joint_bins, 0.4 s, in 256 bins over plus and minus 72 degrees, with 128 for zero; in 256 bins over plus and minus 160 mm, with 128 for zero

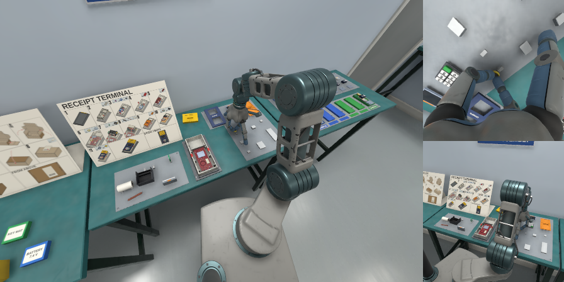R joints 41 -57 18 107 0 55 -94, 541 -3 25, 0 0 -100, -35 94 0, 1, tips 0 -10 157, 112 0 148, 0 10 158, -113 0 147. Torso joints 477. Base. Camera 13 158 637, 59 -4 -81, -6 -100 0

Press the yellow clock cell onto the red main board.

128 128 129 128 128 127 128 0 128 128 128 128 128 128 128 128 128 128 128 128 128 128 128 128
